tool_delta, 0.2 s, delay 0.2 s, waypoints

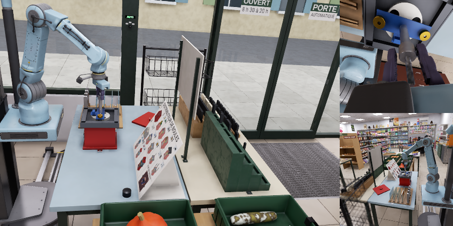R -303 566 1376, 1 100 1, 63 0 -78, 31. Base. Camera 1625, 4 42 91, 100 -9 0

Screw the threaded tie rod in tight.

R487508500500499384500 B500500500
